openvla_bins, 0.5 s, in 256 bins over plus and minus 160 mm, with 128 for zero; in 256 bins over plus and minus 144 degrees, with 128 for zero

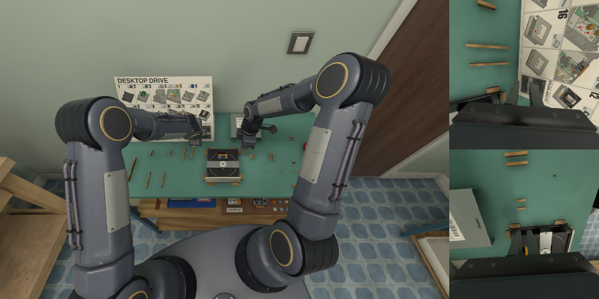R 81 -4 798, -12 58 80, 1 81 -58, 12. L -119 -63 842, 1 6 100, 1 -100 6, 20. Base. Head -15 54. Camera 723, 0 -58 -81

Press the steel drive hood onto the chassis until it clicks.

180 61 176 128 131 126 27 213 102 140 128 128 128 46 128 128 128 128 128
